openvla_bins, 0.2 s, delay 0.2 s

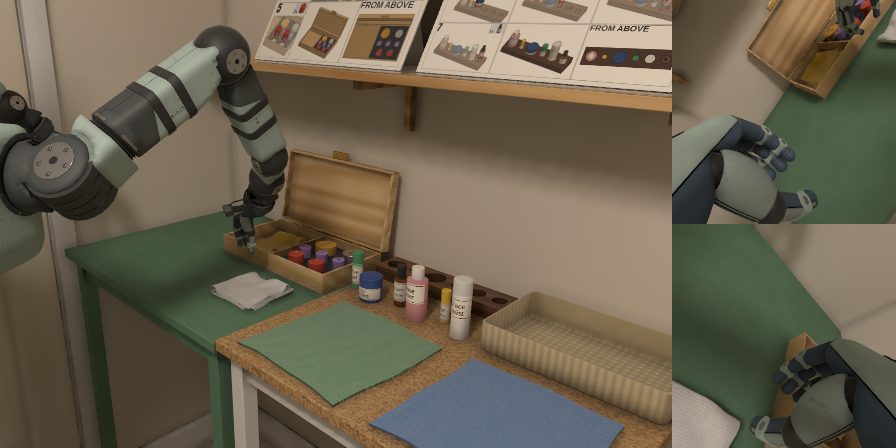R -196 46 1332, 0 93 37, -50 -32 80, 34, tips 13 16 104, 18 63 106, 3 63 105, -11 63 102. L -564 -98 1347, 8 92 38, -80 28 -52, 31, tips 13 -17 104, 17 -61 105, 3 -61 105, -11 -61 102. Base. Camera 1339, 1 -95 -32

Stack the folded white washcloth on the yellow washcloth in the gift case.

125 130 120 126 115 123 107 128 128 128 128 128 128 128 128 128 128 128 128 128 128 128 128 128 128 98 128 128 128 128 128 128 128 128 128 128 128 128 128 128 128
